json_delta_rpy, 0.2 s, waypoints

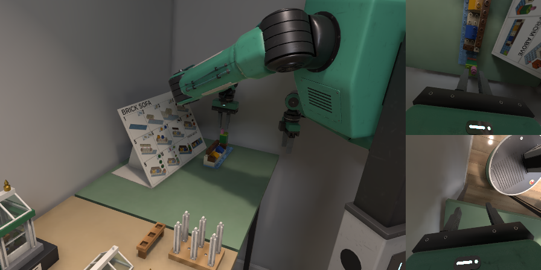R 445 -119 83, -1 -1 -100, -94 35 1, 60. L 657 82 114, 0 -1 -100, 69 72 0, 23. Base. Camera -521 694 608, 85 -37 -38, -37 -93 7

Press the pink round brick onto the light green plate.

{"right": {"position": {"x": -0.3, "y": 0.0, "z": 0.1}}, "left": {"position": {"x": -10.8, "y": -1.9, "z": 47.0}, "rotation": {"roll": 0.4, "pitch": 0.4, "yaw": -0.5}, "grip": 0.54}}
